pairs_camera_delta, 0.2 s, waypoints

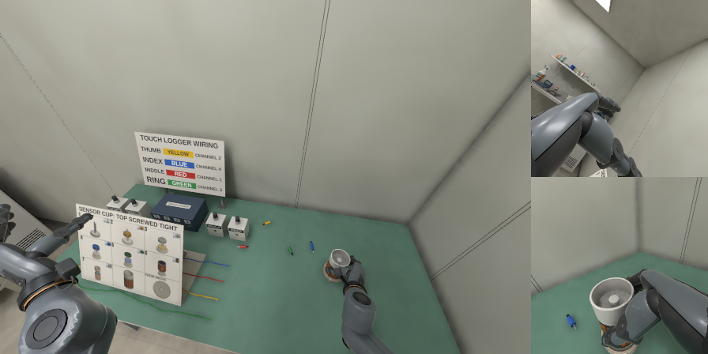R 272 326 717, -30 15 94, 90 -30 33, 59, tips 17 5 125, 27 81 125, 6 81 124, -14 43 56. L -433 79 383, -25 -60 76, 90 15 42, 96, tips 17 13 122, 29 -106 123, 6 -107 125, -18 -107 121. Base. Camera 778, 0 -76 -65

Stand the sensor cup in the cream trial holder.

R: position x=+0 y=+1 z=+0 grip=-10 thumb thumb_x=+0 thumb_y=+1 thumb_z=+0 index index_x=+0 index_y=-1 index_z=+0 middle middle_x=+0 middle_y=-1 middle_z=+0 ring ring_x=+0 ring_y=+0 ring_z=+0 | L: position x=+0 y=+0 z=+0 | base forward=+0 left=+0 turn_left=+0.0
